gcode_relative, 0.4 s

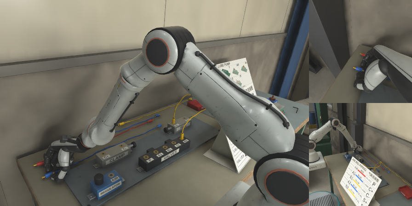R 733 274 -2, -3 51 -86, 100 5 0, 16, tips 25 40 154, 25 93 155, 9 62 104, -14 57 93, -30 56 84. Base. Camera 3 441 627, 66 -63 -42, -67 -74 5

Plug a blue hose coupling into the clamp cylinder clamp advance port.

G91 G1 X0.0 Y0.0 Z0.0 A0.0 B0.0 C0.0 S0.0
M100 (thumb) 1.7 22.1 -8.7
M100 (index) 3.5 -20.5 -8.6
M100 (middle) 0.1 -0.8 -6.5
M100 (ring) 0.2 -1.0 -4.9
M100 (little) 1.2 0.3 -5.5
